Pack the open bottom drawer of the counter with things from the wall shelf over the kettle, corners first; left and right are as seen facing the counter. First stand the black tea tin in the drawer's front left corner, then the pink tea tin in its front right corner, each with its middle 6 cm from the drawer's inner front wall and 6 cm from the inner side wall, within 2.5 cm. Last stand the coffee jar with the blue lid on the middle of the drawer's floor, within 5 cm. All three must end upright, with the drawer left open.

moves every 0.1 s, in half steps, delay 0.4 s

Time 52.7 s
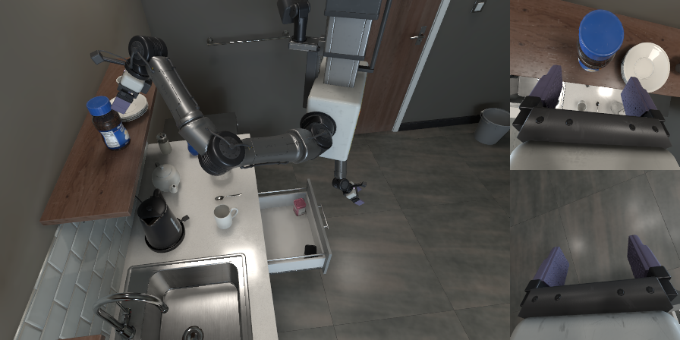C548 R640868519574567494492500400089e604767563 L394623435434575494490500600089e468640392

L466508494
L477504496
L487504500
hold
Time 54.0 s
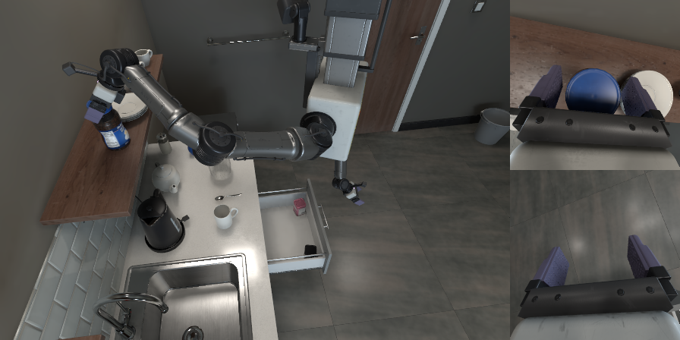C548 R640868519574567494492500400089e604767564 L372629433433574493490500600089e462641403

L500500500500500500490
L502500501500500500490
hold
hold
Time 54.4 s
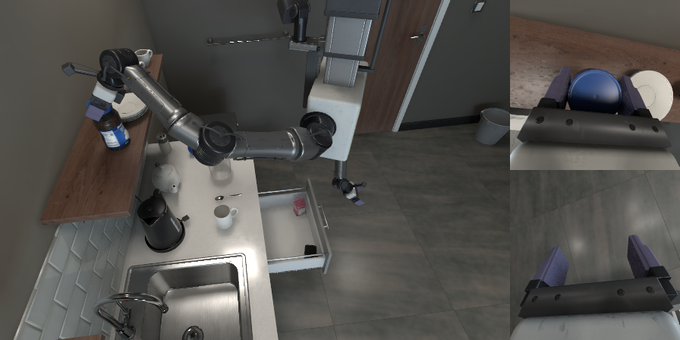C548 R640868519574567494492500400089e604767564 L372629433433574493490500600066e462640403

L500502500
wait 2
L503488503
L511476502
L534464503503502500500
L560464504
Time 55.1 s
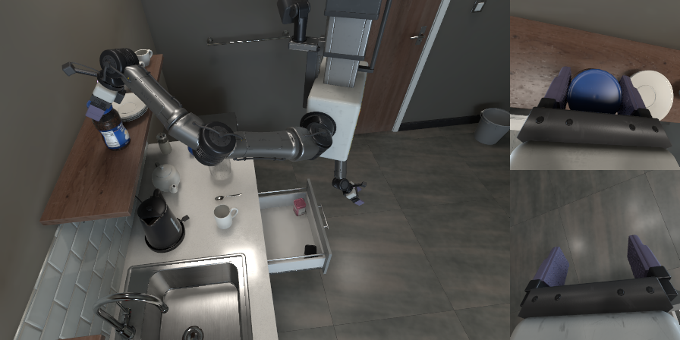C548 R640868519574567494492500400089e604767564 L372629433433574493490500600066e462641403

L587470509
L607482513500502500500
L616490518500506500500e534508442
L615492523500512500500e534504448
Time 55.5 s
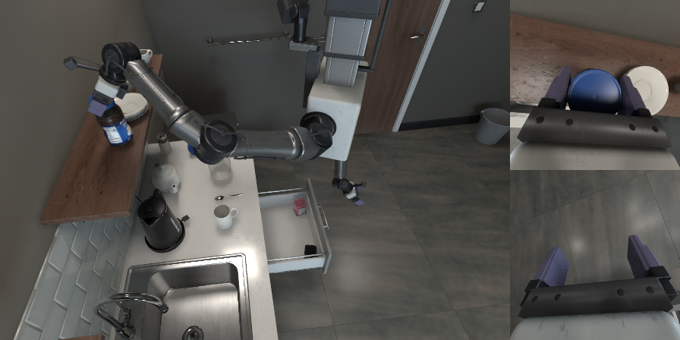C548 R640868520574567495492500400089e604767564 L377624434434575494491499600066e463639403

L613494528500518500500e532504456
L609496530500522500500e526506464
L590498527500520500500e519506474
L565496522500516500500e514502483
